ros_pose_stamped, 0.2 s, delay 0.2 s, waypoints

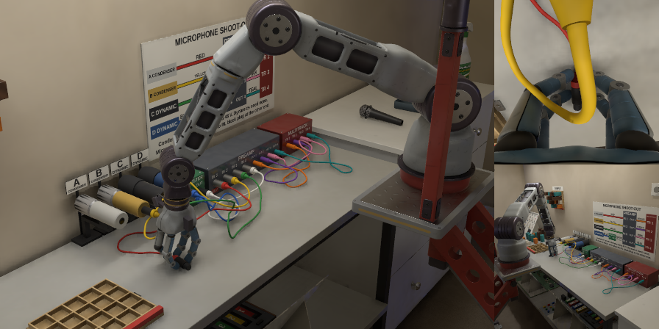R 652 411 17, 7 -1 -100, -15 -99 0, 7, tips 19 -11 147, 18 12 147, -18 17 147, -18 -16 147. Base. Camera -308 1359 866, 56 -72 -41, -79 -62 0
pose: {position: {x: 0.6515, y: 0.4107, z: 0.0170}, orientation: {x: 0.997, y: -0.075, z: 0.037, w: 0.003}}
gripper: {position: 0.0065}
thumb: {thumb_x: 0.0186, thumb_y: -0.0106, thumb_z: 0.1467}
index: {index_x: 0.0184, index_y: 0.0119, index_z: 0.1468}
middle: {middle_x: -0.0184, middle_y: 0.0170, middle_z: 0.1470}
ring: {ring_x: -0.0184, ring_y: -0.0158, ring_z: 0.1471}
base: {forward: 0.0000, left: 0.0000, turn_left: 0.000}

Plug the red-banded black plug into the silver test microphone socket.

pose: {position: {x: 0.6515, y: 0.4104, z: 0.0160}, orientation: {x: 0.997, y: -0.074, z: 0.037, w: 0.004}}
gripper: {position: 0.0000}
thumb: {thumb_x: 0.0186, thumb_y: -0.0056, thumb_z: 0.1467}
index: {index_x: 0.0184, index_y: 0.0059, index_z: 0.1468}
middle: {middle_x: -0.0184, middle_y: 0.0180, middle_z: 0.1466}
ring: {ring_x: -0.0184, ring_y: -0.0161, ring_z: 0.1459}
base: {forward: 0.0000, left: 0.0000, turn_left: -0.001}
